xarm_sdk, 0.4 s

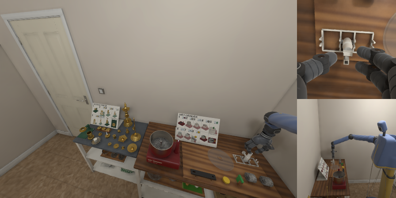R 922 -632 959, -1 0 -100, -12 99 0, 34, tips 0 -29 177, 15 28 178, -15 28 178. Base. Camera 144 22 1759, 82 30 -50, 34 -94 -1
arm.set_servo_cartesian([922.4, -631.9, 958.8, 179.8, -0.8, -173.0])
arm.set_gripper_position(188)
arm.move_thumb(0.0, -28.6, 176.6)
arm.move_index(15.2, 27.7, 177.7)
arm.move_middle(-15.2, 27.6, 177.6)
base.move(0.0, 0.0, 0.0)

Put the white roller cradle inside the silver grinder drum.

arm.set_servo_cartesian([923.6, -632.4, 917.4, 179.9, -0.7, -173.0])
arm.set_gripper_position(191)
arm.move_thumb(0.0, -29.3, 176.8)
arm.move_index(15.2, 27.8, 177.7)
arm.move_middle(-15.2, 27.7, 177.6)
base.move(-0.1, -0.1, 0.0)
